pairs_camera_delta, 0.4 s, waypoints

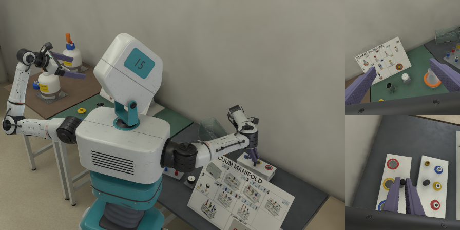R 414 215 1933, 41 88 23, -63 45 -63, 13. L -458 -225 1842, 64 9 77, 55 64 -53, 128. Base. Camera 1416, 2 -81 -59

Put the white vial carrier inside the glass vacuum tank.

R: position x=-18 y=-57 z=-12 rotation rx=+0.2 ry=-20.1 rz=-15.2 grip=-13 | L: position x=+0 y=+0 z=+0 | base forward=+0 left=+0 turn_left=+0.0
